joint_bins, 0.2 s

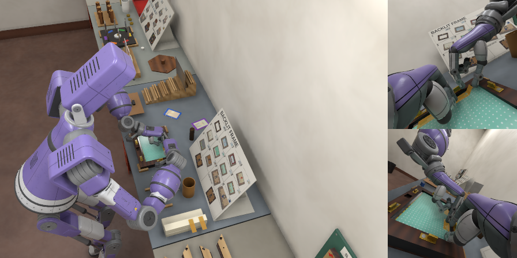R joints 54 22 -50 97 76 -50 -43, 424 92 40, 1 41 -91, 15 90 40, 7, tips 15 30 124, 16 60 125, 6 44 74, -10 40 66. L joints 89 61 -122 126 -36 -55 122, 423 141 26, 39 -26 -88, -89 16 -43, 0, tips 21 -44 80, 17 -48 124, 6 -43 74, -10 -41 66. Torso joints 442. Base. Camera 146 -971 1388, 25 63 -73, 95 -32 4

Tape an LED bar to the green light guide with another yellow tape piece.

128 130 129 131 129 127 129 13 128 130 128 128 128 128 128 128 128 128 128 128 128 128 128 128 128 128 128 0 128 128 128 128 128 128 128 128 128 128 128 128 128 128 128 128
